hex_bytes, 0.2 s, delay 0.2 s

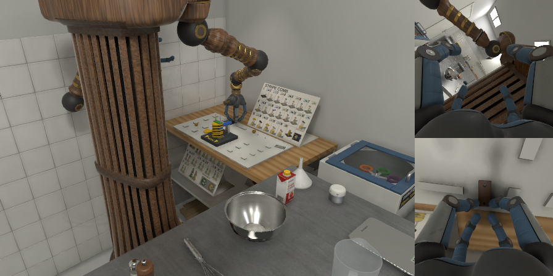R 172 823 1976, 0 100 0, -2 0 100, 34, tips 0 -29 179, 28 1 179, 0 25 177, -25 0 177. L -259 327 1670, 66 -30 -69, 3 -90 43, 138, tips 0 79 179, 78 0 179, 0 -79 179, -78 0 179. Base. Camera 1714, -1 44 90, 100 2 0

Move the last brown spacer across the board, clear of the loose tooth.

7FA80780A807808817D5A8007EA80F8288158168008008008008008008008008008008008004B0800800800800800800800800800800800800800800800
